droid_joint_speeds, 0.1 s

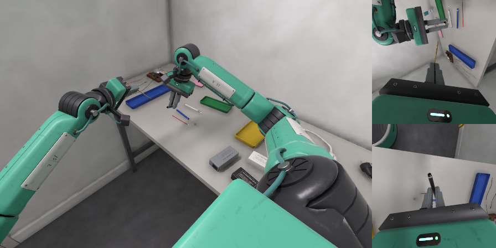R joints 39 59 -19 96 -107 101 -88, 595 -471 128, 20 18 -96, 93 26 24, 8. L joints 66 -7 -63 76 -124 35 -124, 635 -335 241, 32 -91 -26, 47 39 -79, 1. Torso joints 554. Camera 115 -63 573, 53 -53 -66, -71 -71 0

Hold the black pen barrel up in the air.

[0.10, 0.17, -0.19, 0.08, 0.29, -0.01, 0.80, 1.00, -0.01, -0.01, -0.01, 0.01, -0.04, 0.00, 0.02, 1.00, 0.000]
